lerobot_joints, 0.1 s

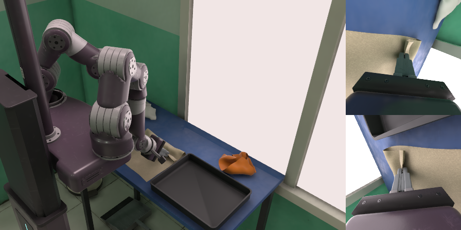R joints -29 28 89 72 -155 53 95, 384 -95 23, 70 1 -71, -71 -1 -70, 2. L joints -41 29 89 65 -139 47 93, 386 43 23, 70 1 -71, 71 1 70, 2. Torso joints 796. Base. Camera -444 -913 1041, 60 56 -58, 69 -72 1
{"right_j1.pos": -29.0, "right_j2.pos": 28.3, "right_j3.pos": 89.2, "right_j4.pos": 71.9, "right_j5.pos": -155.3, "right_j6.pos": 53.1, "right_j7.pos": 95.5, "right_grip.pos": 2, "left_j1.pos": -41.5, "left_j2.pos": 28.9, "left_j3.pos": 89.0, "left_j4.pos": 64.5, "left_j5.pos": -139.4, "left_j6.pos": 46.7, "left_j7.pos": 92.5, "left_grip.pos": 2, "t1.pos": 796.2, "forward.pos": 0.0, "left.pos": 0.0, "turn_left.pos": 0.0}

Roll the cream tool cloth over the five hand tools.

{"right_j1.pos": -28.5, "right_j2.pos": 27.0, "right_j3.pos": 88.5, "right_j4.pos": 72.9, "right_j5.pos": -155.0, "right_j6.pos": 51.7, "right_j7.pos": 95.0, "right_grip.pos": 36, "left_j1.pos": -40.9, "left_j2.pos": 27.9, "left_j3.pos": 88.8, "left_j4.pos": 65.2, "left_j5.pos": -139.5, "left_j6.pos": 46.2, "left_j7.pos": 92.0, "left_grip.pos": 36, "t1.pos": 796.2, "forward.pos": 0.0, "left.pos": 0.1, "turn_left.pos": 0.0}
